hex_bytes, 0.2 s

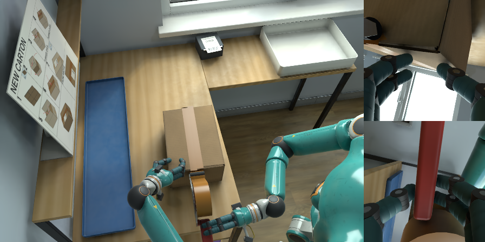R 60 1013 302, -96 5 -29, 3 -96 -27, 16, tips 0 -17 145, 12 18 146, -12 15 145. L -46 991 531, 41 50 76, -91 19 36, 30, tips 0 24 145, 12 -22 146, -12 -23 147. Base. Camera 1144, -2 81 58, 100 2 0

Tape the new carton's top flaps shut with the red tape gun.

7B47DF7EE800800800FDB800800800800800800800800800800800800800800800B76800800800800800800800800800800800800
